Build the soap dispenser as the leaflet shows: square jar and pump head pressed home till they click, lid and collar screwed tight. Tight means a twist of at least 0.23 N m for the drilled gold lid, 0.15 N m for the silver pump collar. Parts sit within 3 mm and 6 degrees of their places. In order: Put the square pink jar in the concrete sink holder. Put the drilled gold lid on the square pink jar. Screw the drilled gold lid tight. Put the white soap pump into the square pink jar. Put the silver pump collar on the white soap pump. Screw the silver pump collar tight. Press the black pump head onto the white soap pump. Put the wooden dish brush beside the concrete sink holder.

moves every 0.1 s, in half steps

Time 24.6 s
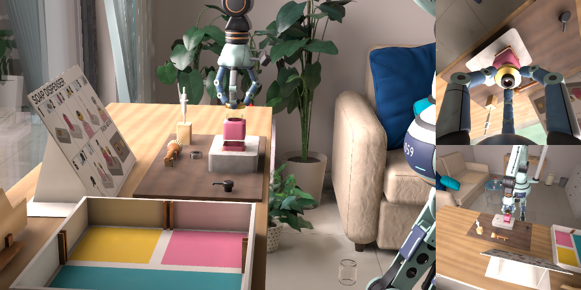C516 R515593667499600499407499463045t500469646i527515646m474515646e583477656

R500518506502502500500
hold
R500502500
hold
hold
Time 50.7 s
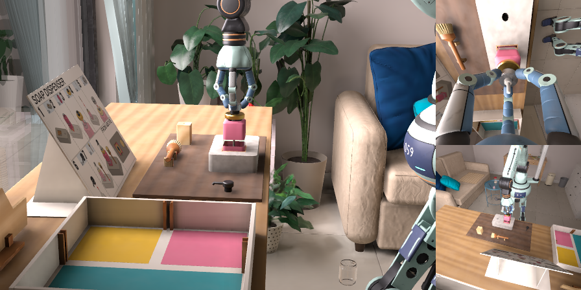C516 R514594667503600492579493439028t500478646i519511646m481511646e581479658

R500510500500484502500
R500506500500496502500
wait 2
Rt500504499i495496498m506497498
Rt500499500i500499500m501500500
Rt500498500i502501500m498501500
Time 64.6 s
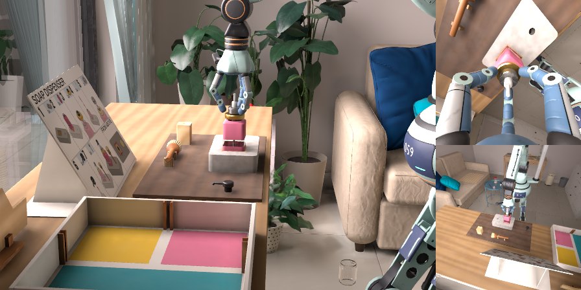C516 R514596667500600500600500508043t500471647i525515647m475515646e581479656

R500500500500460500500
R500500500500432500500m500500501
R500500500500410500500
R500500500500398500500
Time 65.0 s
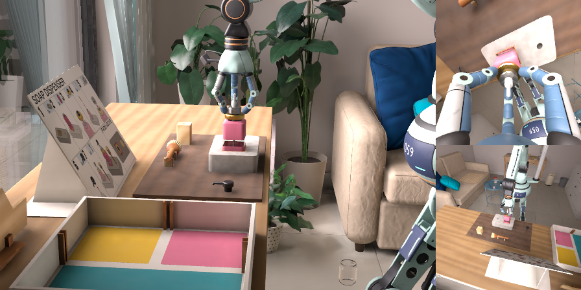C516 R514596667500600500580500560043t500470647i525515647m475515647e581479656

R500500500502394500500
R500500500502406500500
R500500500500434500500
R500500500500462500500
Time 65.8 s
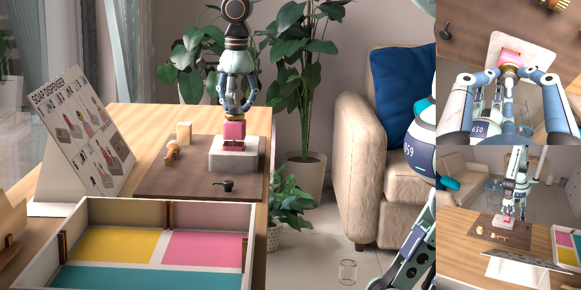C516 R514596667500600500528500596034t500476647i522513647m478512647e581479656

Rt500507500i495497500m505497500
Rt500506500i495497500m501499500
Rt500504498i495497498m506497498
Rt500509495i489494494m512493494
Rt500513493i483490491m518489490
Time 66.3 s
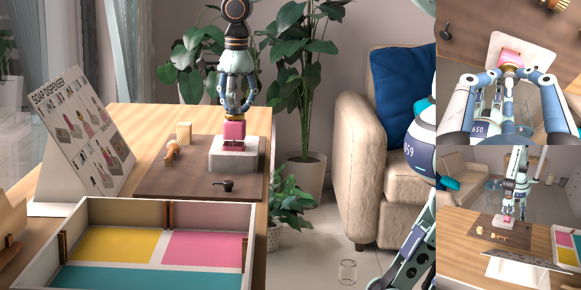C516 R514596667500600500528500596030t500478648i520512647m480512648e581479656

Rt500512494i486492492m515491492
hold
hold
R500500500500518500500i485492493m515491492
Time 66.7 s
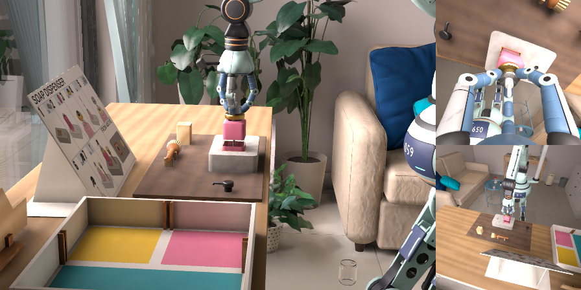C516 R514597667500600500530500595028t500479646i520511646m481511647e581479656

R500500500500534500500
R500500500500540500500t500512495m516491492
R500500502500544500500t500513495
R500500502500542500500i483492492m516490492
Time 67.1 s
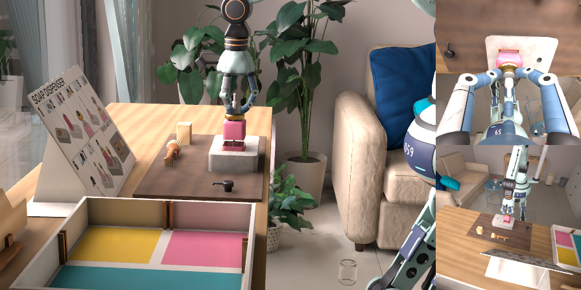C516 R514597667500600500555500584028t500479646i520510646m481512646e581479656

R500500502500542500500t500513494
R500502502500542500500
R500502502500542500500i481496492m515488492
R500502500500544500500
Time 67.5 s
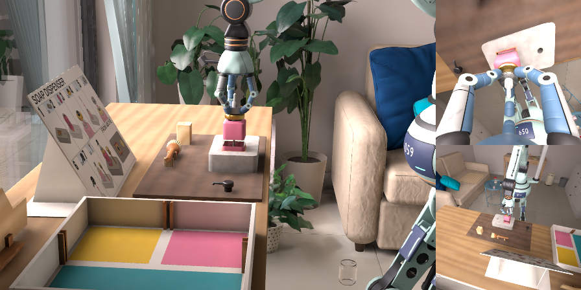C516 R514597667500600500580500560028t500479646i521508646m483514646e581479656

R500502502500540500500i480498492m513485491
R500500502500524500500
R500500502500510500500i480499493m511482492
hold
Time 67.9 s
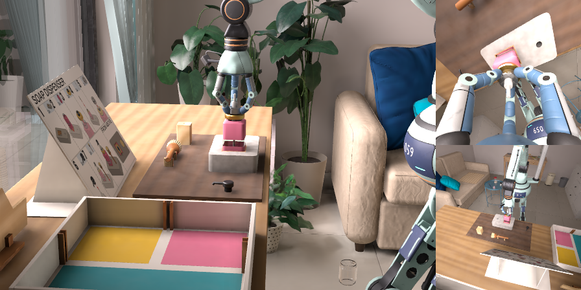C516 R514597667500600500588500547027t500479646i520508646m483514646e581479656

hold
R500502500500510500500i481500492m511481491
R500502500500516500500
R500502500500512500500
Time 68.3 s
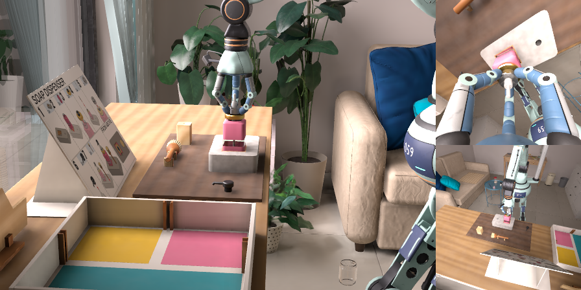C516 R514597667500600500591500541027t500479646i520509646m482513646e581479656

hold
Ri480500492m511482491
hold
Rt500510496i487496495m511490494
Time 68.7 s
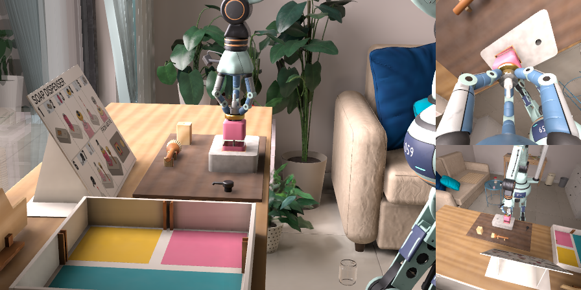C516 R514597667500600500591500541028t500479646i519510646m482512646e581479656

Rt500503499i495499499m503495499
Rt500499500i501500500m500501500
Rt500497500i502501500m497501500
Rt500495500i504503500m496502500
R500500500500502500500t500491500i507506500m491503500
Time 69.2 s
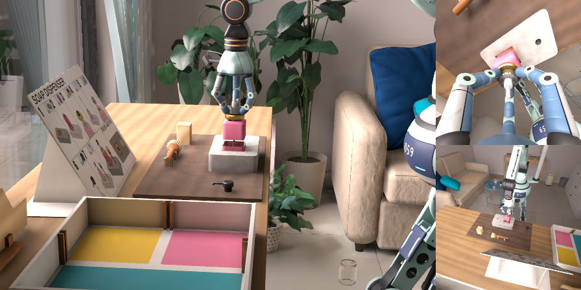C516 R514597667500600500592500540033t500475647i522510646m480514646e581479656

Ri506505500m490503500
R500500500t500496500i503504500m491503500
Rm498501500
Rm501499500
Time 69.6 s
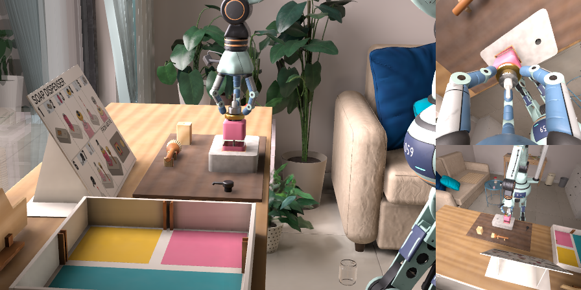C516 R514597667500600500592500539048t500468647i527516646m472517646e581479656

hold
hold
R500476500
R500450500t500504500i497498500m504498500
R500428500500500502500t500504499i496498499m504498499
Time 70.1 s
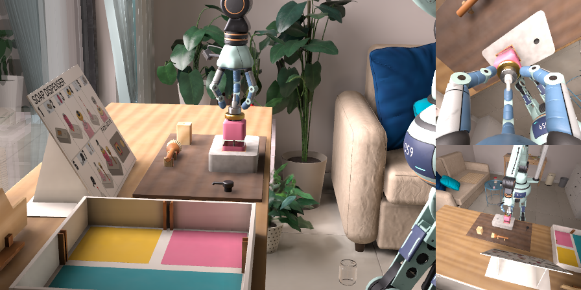C516 R514592667500600500592500539046t500469647i527516646m473515646e583477656

R502420496500498506500t500503500i497498500m503498500
R502430478501492516500t500504499i495497499m505497499
R499452456502488526500t500499500i501500500m499501500
R497488428500488530500t500505498i494497498m505497498
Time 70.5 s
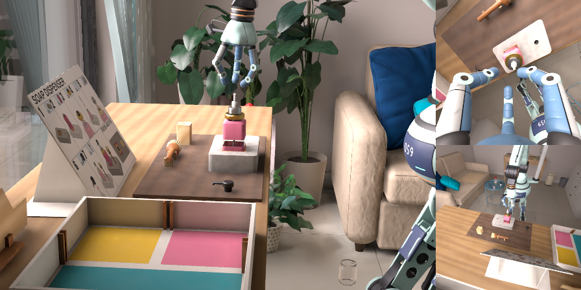C516 R514577663488599501589511544036t500473646i522513646m478513646e594468652

R494520407498488528500t500499501i501501501m498501501
R493538401498488524500
R491542401499490518500
R491542399497490510500
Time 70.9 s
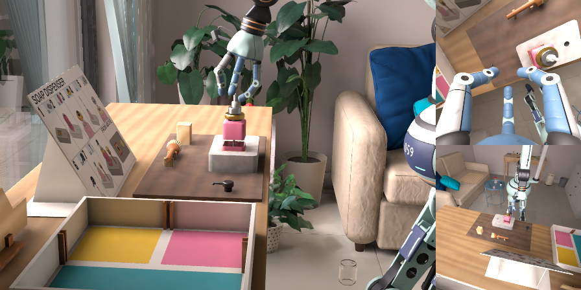C516 R512582645472596499583525551038t500473647i523513646m477513646e596466645

R491544399498488502500i501500500
R490554407498488494500
R491566421499488488500
R494582441501486480500
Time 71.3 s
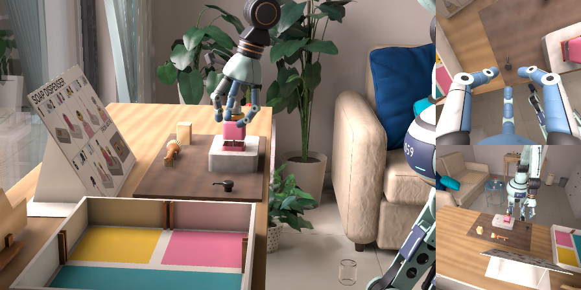C516 R510595622474597496578523558039t500472647i524514647m476514647e587474637

R495594464506486474500
R495596484506490472500
R496586494506492476500
R498564498503494482500
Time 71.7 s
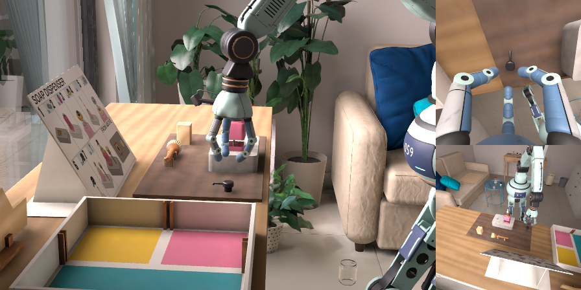C516 R509615617494600499576505565039t500472647i524514647m476514647e573491632

R500540500503494488500
R500520502
R500510500
R498502500500500500500
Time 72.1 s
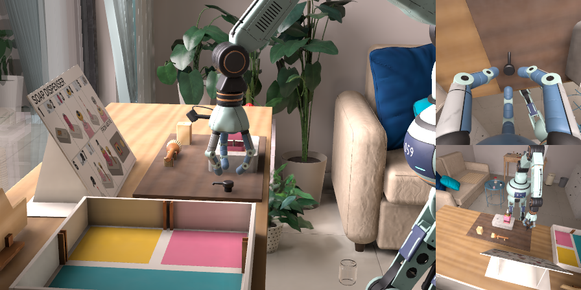C516 R510621617500600500574500567039t500472647i524514647m476514647e569496631

R500500500
hold
hold
hold
R502520500
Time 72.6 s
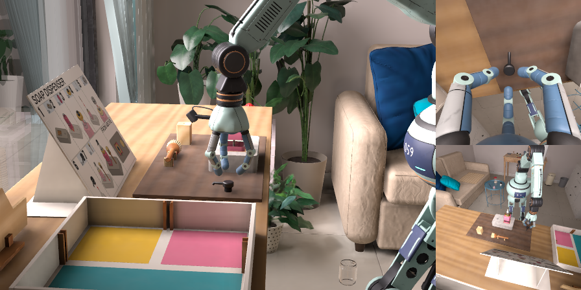C516 R510621617500600500574500567039t500472647i524514647m476514647e569497631

R502538502500502500500
R502542502
R500534502
R500520500
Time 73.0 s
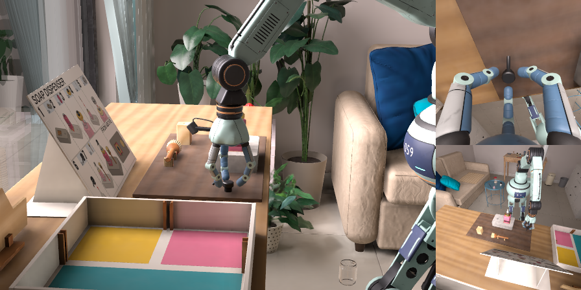C516 R510629618500600500575500566039t500472647i524514647m476514647e566502631

hold
hold
Rt500506500i496498500m504498500
hold
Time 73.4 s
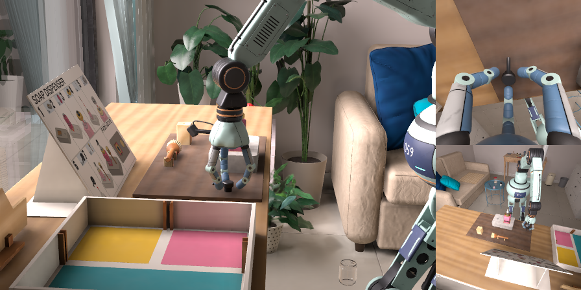C516 R510630617500600500575500567035t500475647i522513647m477513647e566502631

Rt500506500i496498500m504498500
Rt500506500i496498500m504497500
Rt500506500i496498500m504497500
Rt500506500i496497500m504497500
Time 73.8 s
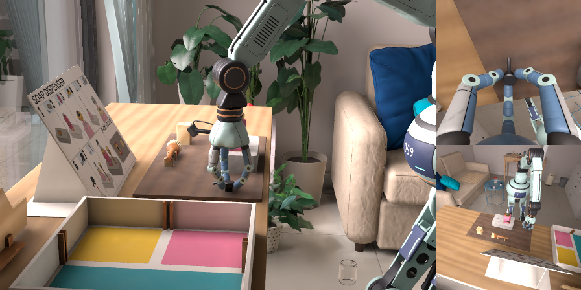C516 R510630617500600500575500567024t500482647i518511647m482510647e566502631

Rt500506500i496497500m505498500
Rt500504498i495497498m505497498
Rt500509494i488493493m512493493
Rt500514491i481489488m519489488
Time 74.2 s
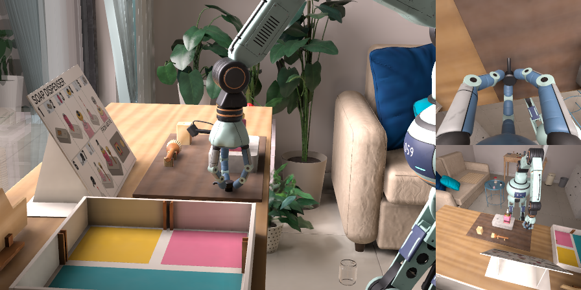C516 R510630617500600500575500567021t500484646i517510646m483509646e566502631

Rt500515492
hold
hold
R500478500500494500500
R500456502500484500500
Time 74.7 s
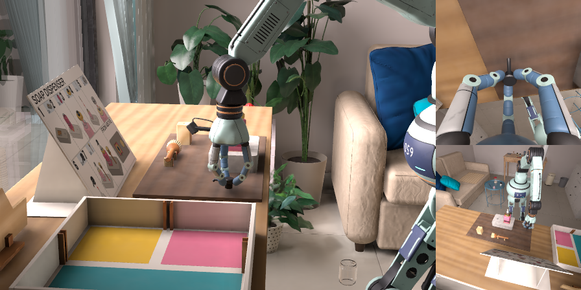C516 R510627617500600500572500569020t500484646i516509646m484509646e567501631

R502440504500460500500
R501438508500436500500
R503440520500422500500
R504448534500416500500
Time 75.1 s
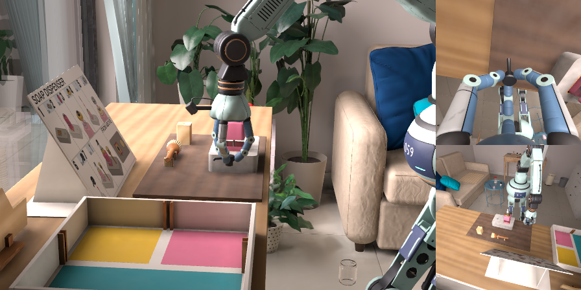C516 R510614621499600500531501595020t500484646i516509646m484509646e572492633

R503452544500416500500
R503454548502416500500
R504456552502414500500
R504456552502416500500
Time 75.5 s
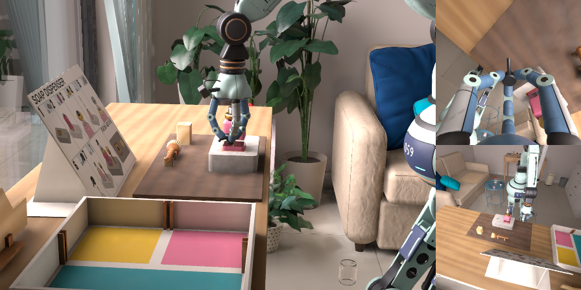C516 R511604632499600499468500595020t500484646i516509646m484509646e576485639

R504456554502414500500
R504458554500416500500
R504456554500414500500
R506458555502414500500
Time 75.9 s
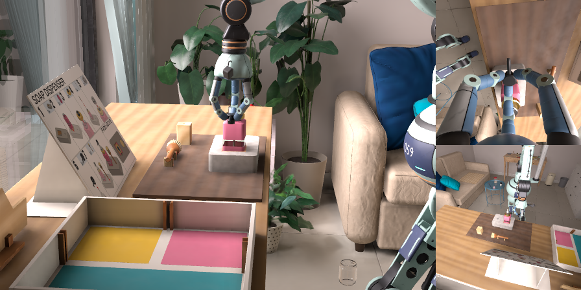C516 R512594643499600499418500557020t500484646i516509646m484509646e581479645

R506458555502416500500
R504456556502416500500
R504458554502416500500
R504458552502416500500
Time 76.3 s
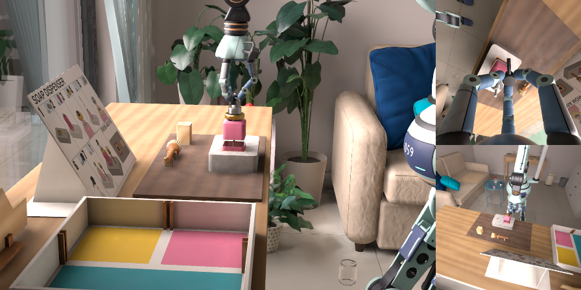C516 R513585655499600499400499497020t500484646i516509646m484509646e586474650

R504460552502416500500
R505464550502414500500t500514493i481491489
R505474546502416500500
R503484538502422500500
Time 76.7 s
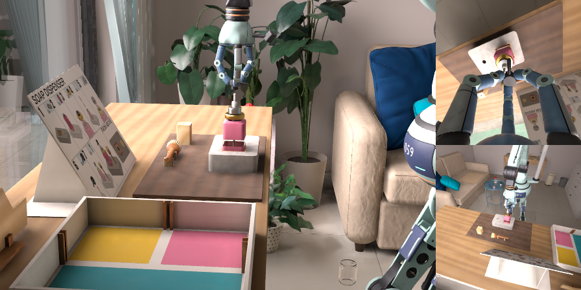C516 R515578666499600498421498438020t500484646i516510646m483509646e589471654

R500498524502440502500
R499512508502462500500
R500514500502480500500
R500506500500492500500
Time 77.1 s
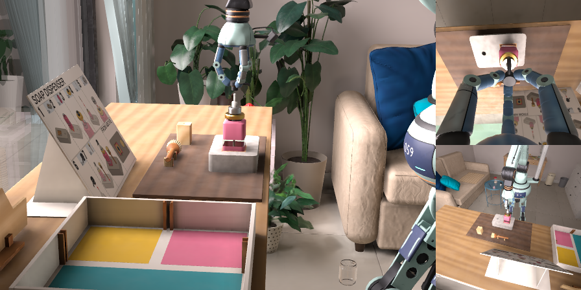C516 R515580668499600499439499421020t500484646i516510646m483509646e588472655

hold
R500500500
hold
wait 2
R500508500500498500500
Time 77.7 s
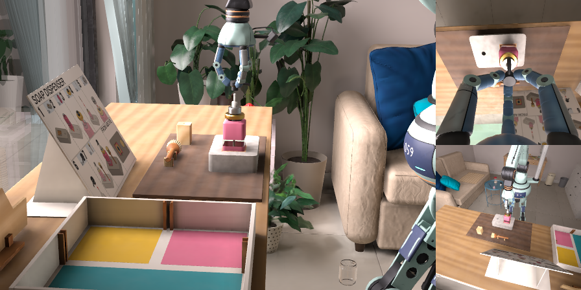C516 R515580668499600499440498420020t500484646i516510646m483509646e588472655

R500514500
R500516500
R500512500
R500508500
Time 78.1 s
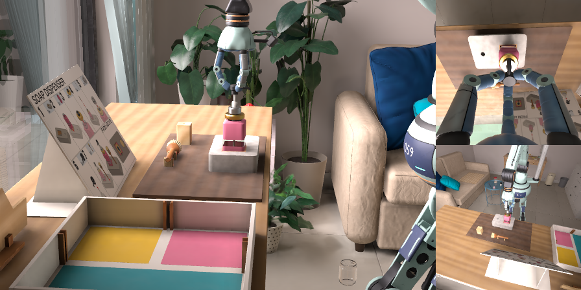C516 R515582668499600499441499420020t500484646i516510646m483509646e587473656

R500508500
R498508500
R498510500
R500510500
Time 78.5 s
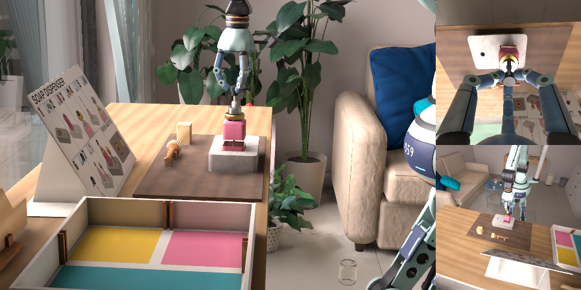C516 R515583668499600499441498420020t500484646i516510646m483509646e587473656

R500512500
R500514500
R500514500500500498500
R500516500
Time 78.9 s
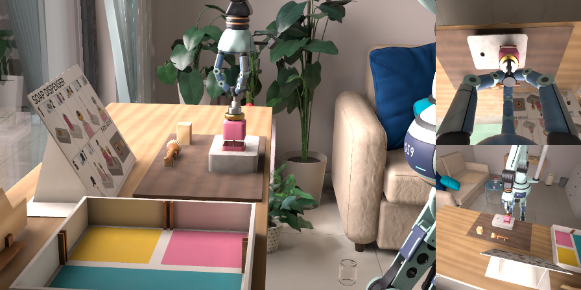C516 R515584668499600499441499420019t500485646i516510645m483509646e586474656

R498516500
R498512500t500513494
R500502500
R500498500
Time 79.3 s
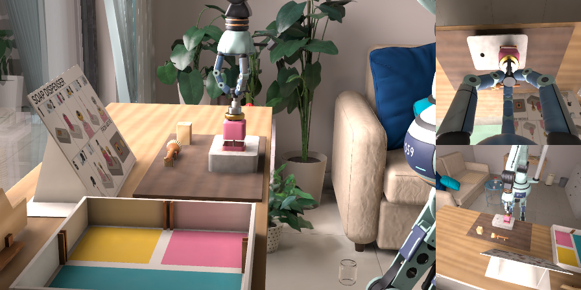C516 R515585668500600499441499420020t500485646i516510645m483509646e586474656

R500496500
hold
R500496500
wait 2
Ri482490490m520491489
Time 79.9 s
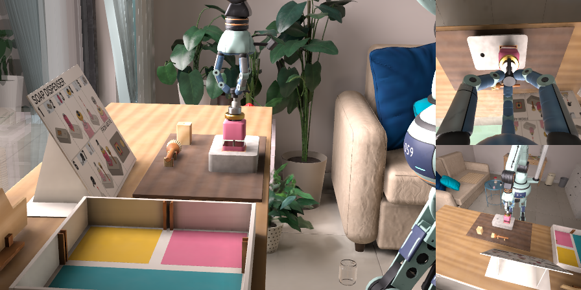C516 R515584668500600499441499420020t500484646i516510645m483509646e586474656

hold
hold
Rt500507497i490495495m510495495
Rt500499500i499500500m500499500
Rt500498500i502501500m498501500
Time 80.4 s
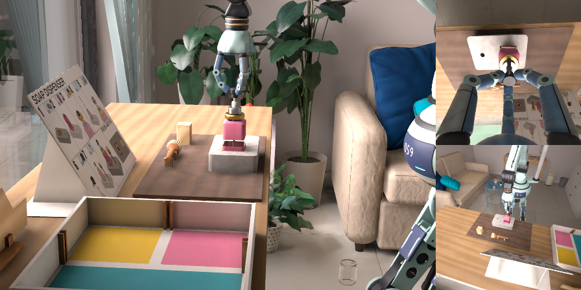C516 R515584668500600499441499420021t500484646i517510646m483510646e586474656

Rt500496500i503502500m497502500
Rt500491500i506504500m494504500
Rt500491500i507504500m494504500
Rt500494500i503502500m497502500
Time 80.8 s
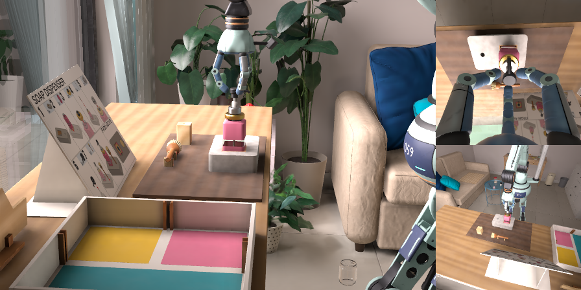C516 R515584668500600499441499420035t500475646i522513646m477513646e586474656

hold
hold
hold
R500478500t500502499i498498499m502499499
R498456500496504502500t500506498i493495497m508496497
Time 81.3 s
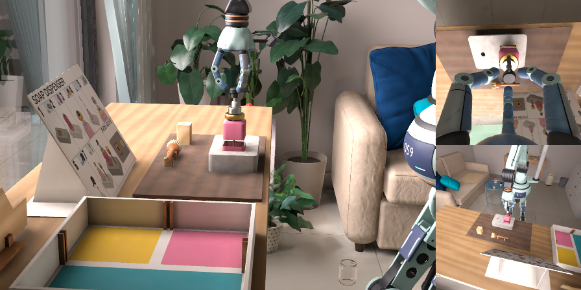C516 R514581668500600498440498420036t500474646i522513646m477513646e587473656

R486442503487516507500t500502499i498498499m503499499
R467446508481528509500t500506498i493496497m507496497
R439474514477532508500t500497501i503502502m496502502
R415512518475532508500t500497502
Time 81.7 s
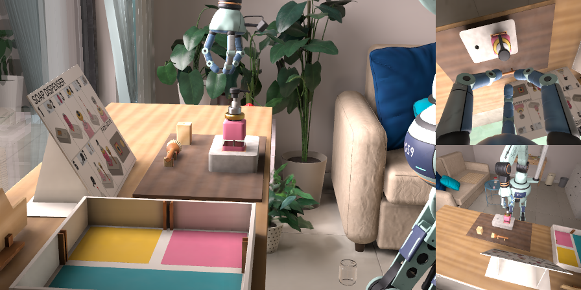C516 R505573670492599485426484434029t500477645i519511645m481511645e588473659

R402532519475532508500i505503503
R404536519475530508500t500498501m498501501
R411544518474530506500
R421558517472532506500
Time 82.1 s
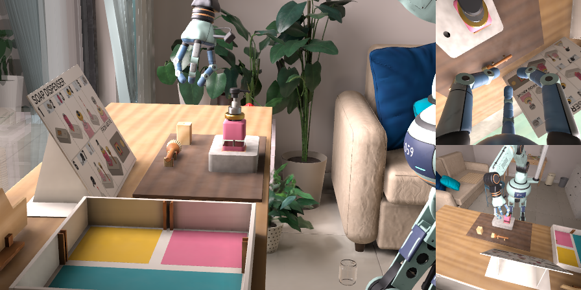C516 R484581673483594470414471457036t500474647i522513647m478513646e574489667

R441578512470532506500
R461596509468532504500
R478606506468532502500
R488606503470528500500
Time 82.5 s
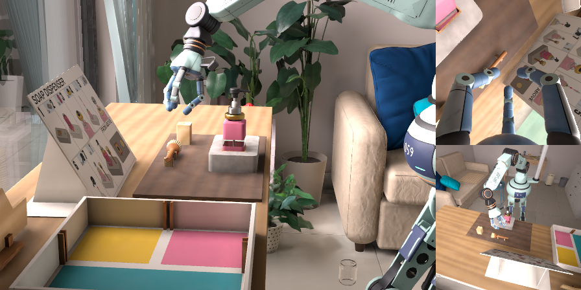C516 R476601674473585455408464486036t500474647i522513647m478513646e566506675

R494600504474524500500
R496588502476522500500
R498564502482516499500
R500542502488510499500
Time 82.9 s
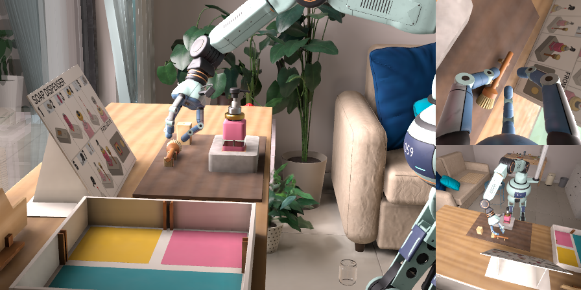C516 R475617674467578446407464505036t500474647i522513647m478513646e563520680

R500522500
R502512498498502500500
hold
R500500500
hold
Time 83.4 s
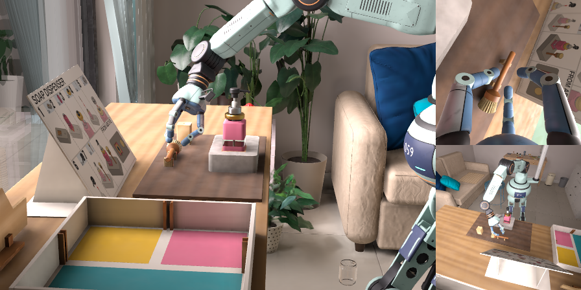C516 R475619674467577445407464507036t500474647i522513647m478513646e563522680

hold
hold
R492522501500498500500
R484542501500494500500
R482546501
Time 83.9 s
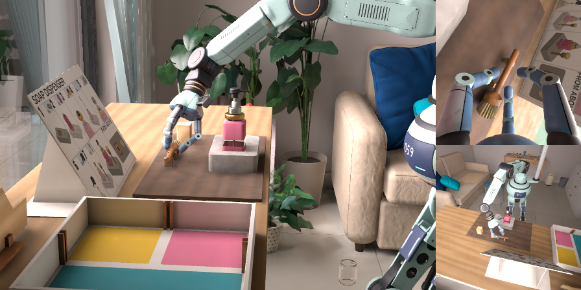C516 R473625674468577444407464504036t500474647i522513647m478513646e561528681

R486536499
R494520500500500502500
hold
hold
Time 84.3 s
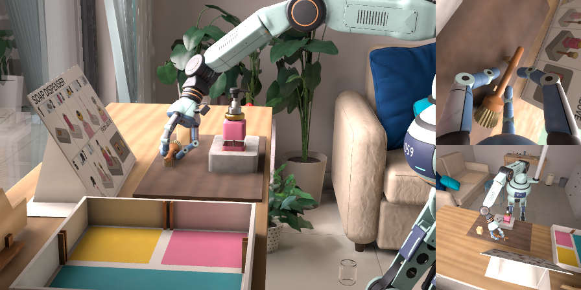C516 R472628674468577444407464504036t500474647i522513647m478513646e561535681

Rt500505500i495497500m504498500
hold
Rt500505500i495497500m504498500
Rt500505500i495497500m504497500
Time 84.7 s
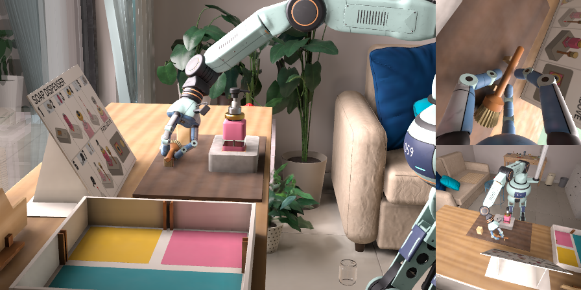C516 R472628674468576444407464504026t500479647i518510647m481511647e561535681

Rt500505500i495497500m504497500
Rt500505500i495497500m505497500
Rt500505500i495497500m505497500
Rt500500499i499499499m505496499
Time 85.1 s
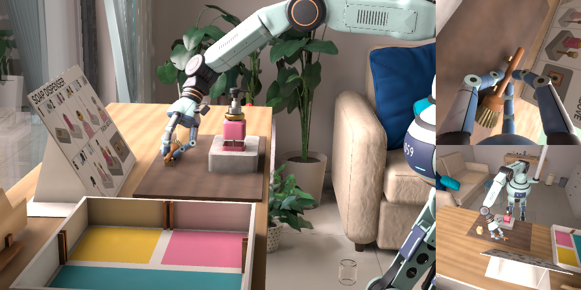C516 R472628674468576444407464504018t500483647i513508648m485510648e561535681

Rt500500499m506496499
Rm505495499
Ri499499499m501498499
Rt500508497i491495496m507494495
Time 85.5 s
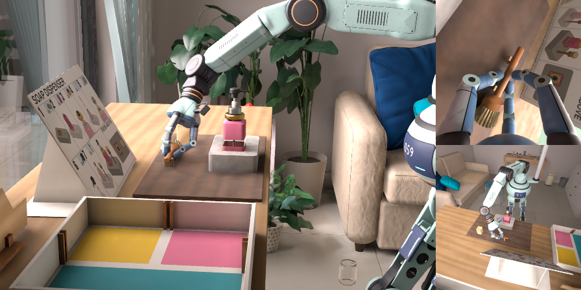C516 R472628674468576444407464504016t500482647i513508646m489508647e561535681

Rt500515493i483490490m515489489
Rt500519490i480488486m519487486
Ri484487489m515487489
Ri488487491m511488492
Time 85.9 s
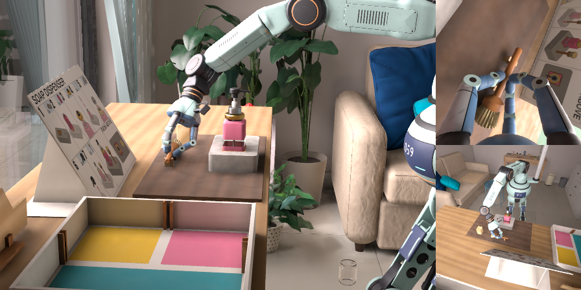C516 R472628674468576444407464504006t500485646i506506643m495507644e561534681

Rt500516492i486489490m514488490
hold
Rm514488489
Rt500512494i489491492m511491492
Rt500504498i496497498m504497498
Rt500499500i501501500m499500500
Rt500497500i503502500m497501500
Rt500495500i504503500m495502500
